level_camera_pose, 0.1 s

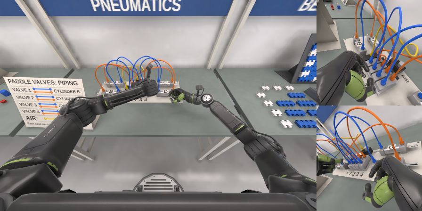R 65 482 463, -91 39 -13, -14 0 99, 7, tips 18 31 106, 18 63 108, 6 44 74, -10 40 66, -22 39 59. L -109 449 526, 14 71 69, 99 -5 -16, 7, tips 17 -31 107, 18 -63 108, 6 -43 74, -10 -40 66, -22 -40 58. Base. Head 0 50. Camera 1441, 0 77 64, 100 0 0
R516621366409539487486500599007t500500500i500500500m500500500r500500500l500500500 L473612382514571569599495484007t500500500i500500500m500500500r500500500l500500500 B500500500 E500500

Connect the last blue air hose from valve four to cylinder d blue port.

R520618362411543486484500599007m500499499 L470610376522570568596496473007t500500499l500500501
